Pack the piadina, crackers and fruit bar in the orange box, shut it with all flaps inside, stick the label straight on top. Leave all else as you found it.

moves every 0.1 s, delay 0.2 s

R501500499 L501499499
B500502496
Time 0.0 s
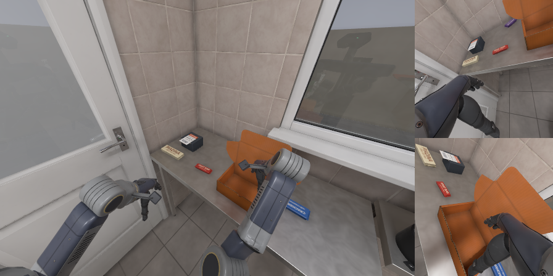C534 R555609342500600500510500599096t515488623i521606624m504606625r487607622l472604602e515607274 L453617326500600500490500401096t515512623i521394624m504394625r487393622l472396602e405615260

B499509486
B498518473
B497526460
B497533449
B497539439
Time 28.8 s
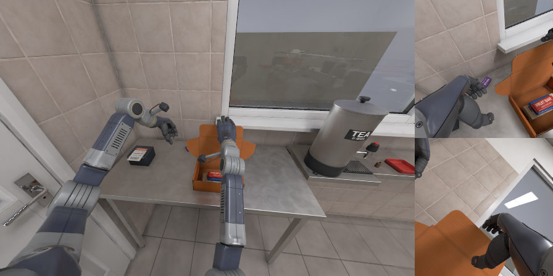C534 R523579393509548587487413548070t515505625i521589626m504589626r488590622l473592608e517613267 L462585388534594496489500401047t515484625i521422625m504422625r488422622l473420610e415582306

hold
hold
L501500500
hold
hold
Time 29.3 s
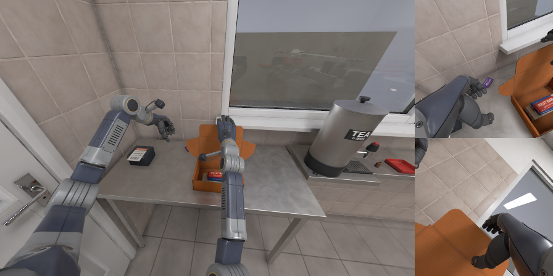C534 R523579394509547588487413548070t515505625i521589626m504589626r488590622l473592608e517613268 L461584388534594496489500401047t515484625i521422625m504422625r488422622l473420610e414581306

R502499498
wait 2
R501499499
hold
R501502499501500500500t500496500i500504500m500504500r500503500l500503499
R501508500503500500500
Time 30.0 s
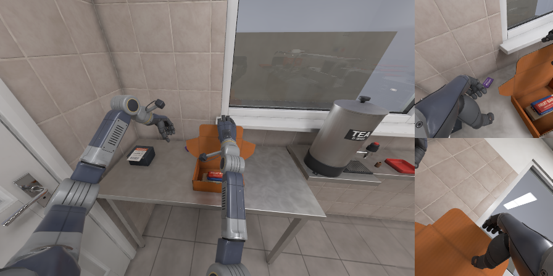C534 R523579394509547588487413548070t515505625i521589626m504589626r488590622l473592608e517613268 L461584388534594496489500401047t515484625i521422625m504422625r488422622l473420610e414581306

R502514500505500500500
R502517499508500499500
R501516496512500499500
R501510492516500499500
R500508489518500498500i500497501
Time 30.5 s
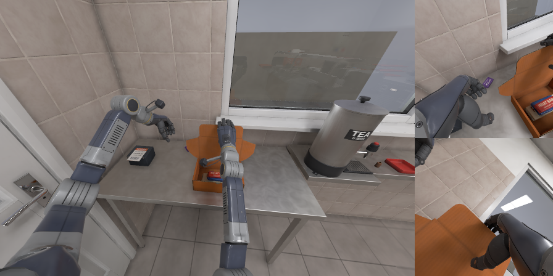C534 R523585394510538592486409539078t515501625i521595625m504593626r488593622l472594607e524619265 L461584388534594496489500401047t515484625i521422625m504422625r488422622l473420610e414581306

R500508488518500498500i500494501
R500511487517500498500i500493501
R499516485515500498500i500491501
R499522484509500499500t500501500i500493501r500498500l500498501
R499529485501500499500t500509500i500489502m500498499r500496500l500496501
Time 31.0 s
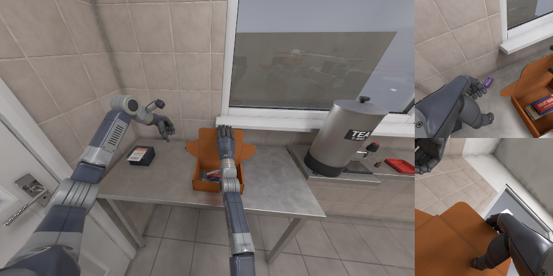C534 R523587389511505599483402507081t515501625i521600624m504593626r488593622l472594607e531625260 L461584389534594496489500401047t515484625i521422625m504422625r488422622l473420610e414581306

R500535489493500499500t501517500i500483503m500495499r500498500l500499500
R501540493486500500500t501519500i501480504m500493500l501500500
R501532496483500501500t500492499i501490502m500501500r500501500l500501500
R501523497481500502500i501496501
R501517497482500502500m500503500r500501500
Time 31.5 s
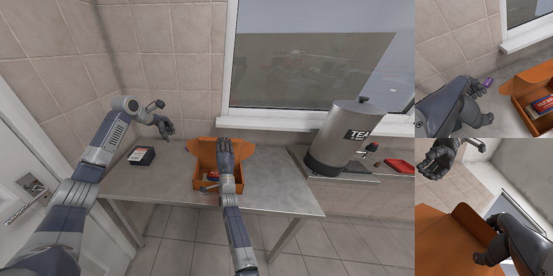C534 R522601381510511599484402512059t516517625i521593626m504591625r487592622l473595607e534629251 L461584389534594496489500401047t515484625i521422625m504422625r488422622l473420610e415581306

R500513498485500501500t500494500
R500508500490500501500i500494500
R501505501i500493500
R501502501498500500500
Ri500493501m500499501
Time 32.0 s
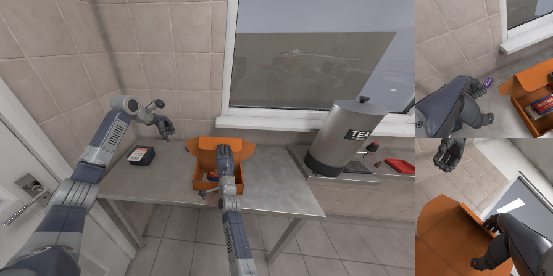C534 R522609381510534593487407535079t515501624i521595625m504594625r487593622l472595607e529628248 L461584389534594496489500401047t515484625i521422625m504422625r488422622l473420610e414581306

Rm500498501
R500499496t500508500i500496501m500499500r500492500l500492502 L506500502t500491500i500508500m500509500r500509499l500507500
R500497492498500500500t500512500i500498500m500500499r500488500l500489502 L515503509t501497500i500501500m500501500r500506499l500505500
R500492485496500500500t500511500i500499500m500501500r500488500l500489501 L526507518t501491499i500504500m500502500r500506500l500505500
R500485475495500501500t500510500i500499500r500488500l500488500 L536510525t500495500i500504500m500505500r500505500l500503500
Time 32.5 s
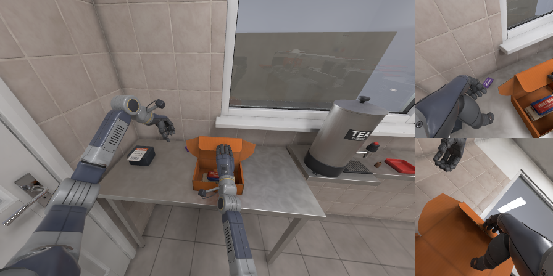C534 R522608380510535593486408536074t515505625i521593625m504593625r487589622l473589609e529628246 L462584390534594496489500401039t515480625i521426625m504427625r488426622l473424610e417581308

R508482471492500502500t500510500r500501500l500488500 L537511525m500505500l500504500
R521481473488500505500t500509500l500489500 L529511518t500497500i500504500m500505500l500504500
R530479478485500507500t500509500l500495500 L518508510i500501500m500501500
R532477485484499507500t500498500i500498501r500504500l500504501 L507504503t501491498i500504499m500503499
R533476492484499507500t500502499i500494501m500497500r500502500l500518500e470476533 Lt500499500i500502500m500502500e499498500
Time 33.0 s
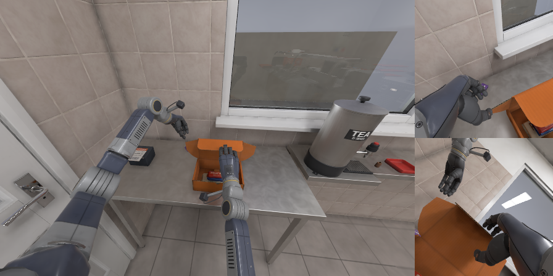C534 R527601367507550587491414550058t516521625i521593625m504594626r487584622l473571609e518623237 L478590401534594496489499401027t515474624i521431625m504431625r488432621l473430610e428578314

R532476498484500508500t500506498i500492500m500495499r500500499l500516500e469467547 Lt500496499i500502500m500502500
R530477505484500508500t500501500i500500499m500498500r500497500l500501499e476461558 Lt499504501
R530480512484499507500t499501501i500494500m500491500r500489500l500490499e486457564
R530484518484499507500i500488500m500488500r500488500 L502499499
R529489524485499508500i500488500m500488500r500488500l500490499
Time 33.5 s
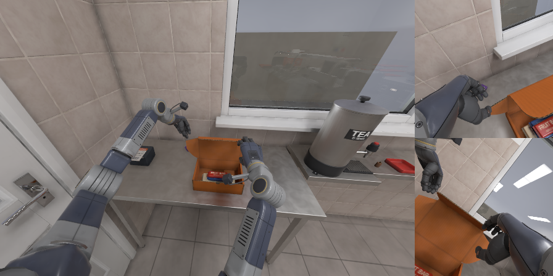C534 R544589365498574568501432574050t515524624i521588625m504591625r487584621l473582610e506605263 L479591402534594496489500401022t515471624i521434625m504434625r488433621l473430610e428578314

R526493529485499508500t500503500i500489500m500488500r500495500l500495500
R523496530485500507500i500494500m500488500r500495500l500495500
R520498528485500507500i500494500m500493500r500496500l500497500e524462540
R517500526485499508500i500494500m500494500l500498500
R515501524485499508500t501506498i500496499m500499499
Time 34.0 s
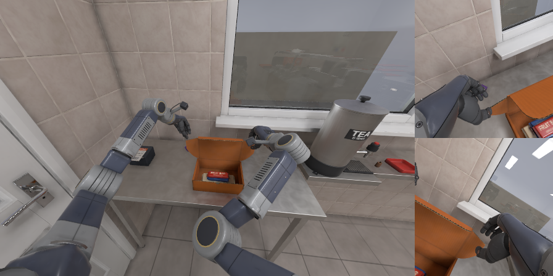C534 R557586379485589543508458590029t515526625i521571626m504570625r487570621l473570609e514583291 L479591402534594496489500401024t515473624i521434625m504434625r488433621l473430610e428578314

R513503521485500507500t501514496i500493498m500497499
R510505517485500507500t500499500i500499500m500499500
R506508513485500507500i500501501
R503508508488499506500
R501506504492499504500
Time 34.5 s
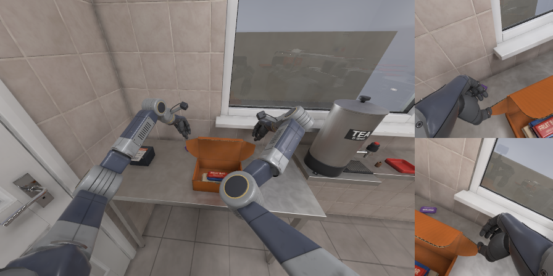C534 R564588390471595515511488599018t515533623i521565625m504567625r487567622l473569609e531569304 L479591402534594496489500401024t515473624i521434625m504434625r488433621l473430610e428578313

R501503501496500502500
hold
R500499498500500500500
hold
hold
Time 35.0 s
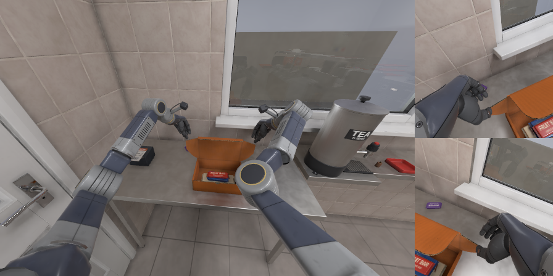C534 R564590392466594504510500599024t515527624i521566626m504567625r487567622l473569609e536567306 L479591401534594496489500401024t515473624i521434625m504434625r488433621l473430610e428578314

R500500499
hold
R499500499
R499500499 L501499499
hold
L501499498
hold
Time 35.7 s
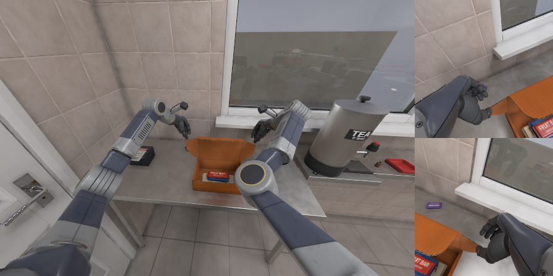C534 R563591392466594504510500599024t515527624i521566626m504567625r487567622l473569609e536567306 L479591402534594496489500401024t515473624i521434625m504434625r488433621l473430610e428578314

R500500498t500504500i500495500m500496500r500496500l500496500 Lt500495500i500503500m500504500r500504500l500504500
R498504496502500500500i500494500m500495500r500495500l500495500 L501504495502500500500m500505500r500505500l500505500
R496510494505500500500t500504500i500494500m500495500r500495500 L503510491505500499500t500495500i500504500m500505500r500505500l500506500
R493518495t500504500i500494500m500495500r500495500l500496500e487513493 L506518493t500495500i500504500m500505500r500505500l500506500
R490524499i500494500m500495500r500495500l500496500e492512495 L509524496t500495500i500504500m500505500r500505500l500506500
R492524501t500504500i500493500m500495500r500495500l500496500e496512496 L510524499t500495500i500504500m500505500r500505500l500506500
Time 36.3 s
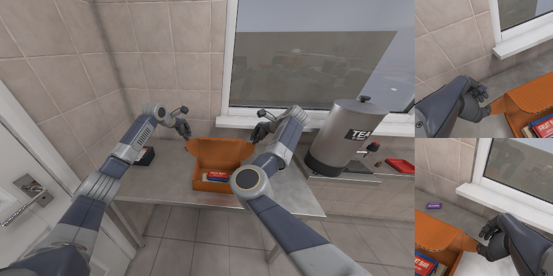C534 R562595391466594508510495599013t515532624i521559626m504561625r487561622l473564609e531571304 L480595400535594501490505401013t515467625i521438625m504440625r488439622l473437610e426584311

R495520501t500504500m500495500r500495500l500496500e498510497 L509519499t500495500i500504500m500505500r500505500l500506499
R497511499t500504500i500499499m500495500r500495500l500496500 L505510499t500495500i500504500m500505500r500505500l500506499
Rt500504500m500495500r500495500l500496500 Lt500495500i500504500m500505500r500505500l500504500
R500499498t500504500m500496500r500496500l500495500 L500499498t500499499i500504500m500501499r500504500
Rt500501500i500498500m500499500r500495500l500493500 L500500498500499500500i500504500m500500499r500500499
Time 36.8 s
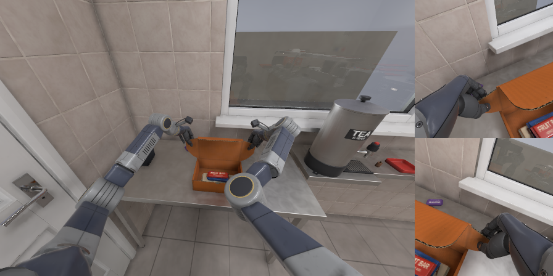C534 R559603391466594508510495599002t515537624i521554625m504553626r487553622l473557609e529575302 L484603400535594500489504401001t515461625i521444625m504446626r488446622l473446609e427588310

R500499498500503500500t501506498i499495499m500498498l500494500 L500500498500496500500t500495499i500501500m500503499r500501499l500503500
R500500496501507501500t501512496i499493498m500497498r501498499 L500499496500493499500t501489497i500502499m500504499
R500500494501512503500t501515494i499493497m500496498r501497499 L500499494500488497500t501483495i499504498m501505499
R499500492501515504500 L500500492501484497500t502483493i499506497m501506497r500502499
R499500492501517504500t501514495i500493497m501495498r500497499l500499500 L501500492501483497500t501484494
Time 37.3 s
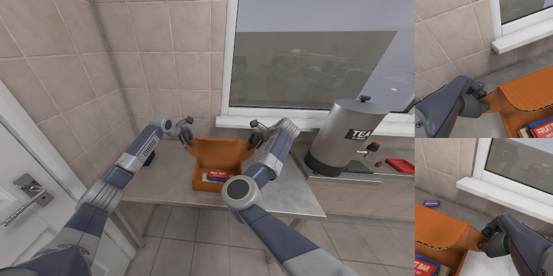C534 R558603391466593512520495598000t515539624i521552625m504552625r488551622l473550609e526577300 L484603399537593504500504400000t515460625i521446625m504446626r487446622l473450609e427590309

R498500492501518503500r500496498 L501500492500483496500r501503499
R498500493501517503500 L502500492500483496500e502505498
R497500493501517504500 L503500492500483496500e503503499
R496500493501518504500 L503500492501483496500
R496500493502518504500 L504500492501483496500
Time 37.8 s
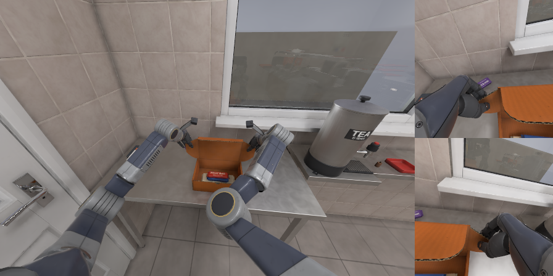C534 R558604388466590525551495586000t515538624i521552625m504551625r487551622l473549609e516581293 L484604396539590518532505406000t515460625i521447625m504446626r488446622l473450609e427594307

R495500494502517504500e485502487 L505500493501482496500
R495500494502517504500 L506500493501482496500
R494499495502517504500 L506500493501483496500
R493499495502517504500 L507499494501483496500
R489499495503516504500t502515494i499494498m500497498r501497499 L511499493502484495500
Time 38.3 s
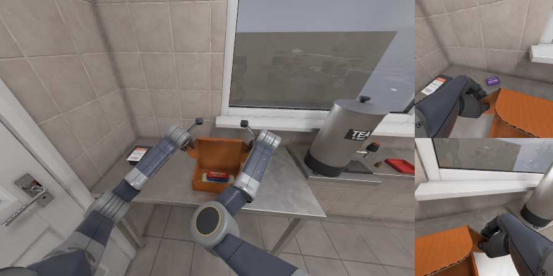C534 R555604385470587539576497565000t515538624i521552625m504551625r487550622l473549609e508583286 L485604393537587533562503421000t515460625i521447625m504447626r488446622l473450609e432597307

R485500494505514504500 L515500490503486495500
R482501492508510504500 L518501488507491495500e510507499
R481503491511505504500t501513495i499490496m500497499 L518503487510495495500e504512493
R484506488514502502500 L513506485514498496500e498520485
R488509485517500500500t499512496m500499500 L509509482516500497500t500487495
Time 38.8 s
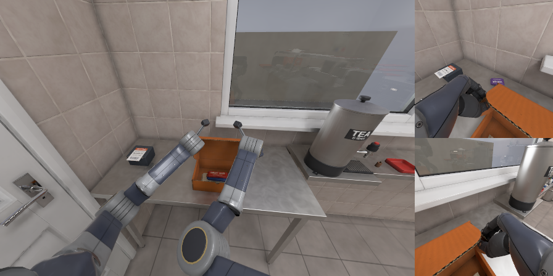C534 R549604382475579555589496546000t517540624i521557627m504551624r488547621l473549609e502589275 L491604389535579549578504438000t516459624i520442626m504448625r488449621l473450609e437601306

R490511484518498499500e501534462 L507511481517502498500
R492513485517498498500 L506512483518502498500t498488495
R493514486517499499500t496510496m500498499 L505514484518502498500
R494515486517499499500 L504515484517502498500
R496516487517500499500 L503516485517501497500t496489496e495522467
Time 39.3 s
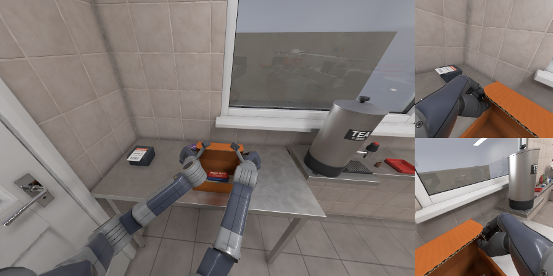C534 R547609375479558578589479540000t518541624i521559627m504552625r488547621l473549609e503607256 L491609382537558573580520443000t518458624i520441626m504448625r488449621l473450609e433616291

R498515489517500500500 L502515487516500497500
R499512491513500501500 L500512490512500497500
R500509494508501501500 L500509493508500498500t496489496i500512496
R500506497 Li500514495
Rt496511496i499486495m500499500
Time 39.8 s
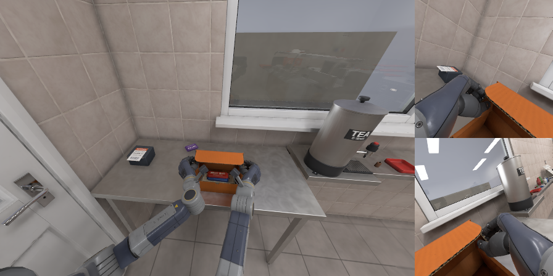C534 R547614370481536591590470531000t517540624i521557626m504551625r488547621l473549609e501608245 L490614377537536585582529452000t517458624i521442626m504448625r488449621l473450609e432624277

Lt496488495i500511496
L502501499
R501500499500500500500
Rt495512495i500487495
hold
hold
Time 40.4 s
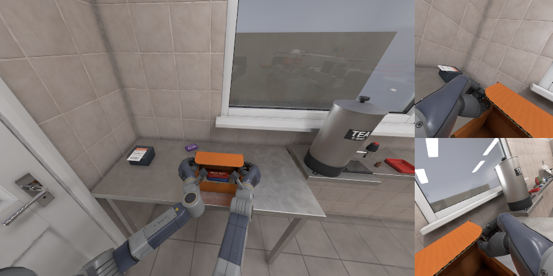C534 R548614370481535592590470530000t517540624i520556626m504551625r488547621l473549609e501607245 L490615376537536586582530452000t517459624i521443626m504449625r488449621l473450609e432625276

R501499499500500500500 Lt495487496m500503499
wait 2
Rt494512496m500501501
Ri500488496
Rt497506498i500494498
Rt501500500i499500500m500499499
Rt500498500i499501500m500501499r500502500l500502500
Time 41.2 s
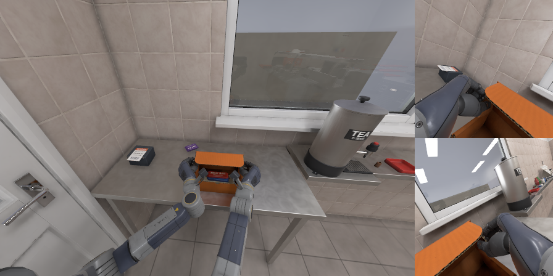C534 R548614370482535592591470530000t517538624i521557627m504551625r488547621l473549609e500606245 L490615376537536586582530452000t517459625i521442626m504448625r488449621l473450609e432625277

Rt500497499i500503499m500503499r500504500l500504500
Rt499496500i500504500m500504500r500505500l500505500
Rt499491500i500509500m500511501r500511500l499512500
Rt499484500i500515499m500518500r500520501l499519500
R501500499t499478500i500520499m500520500r500523501l499526500
Rt499484500m500517500
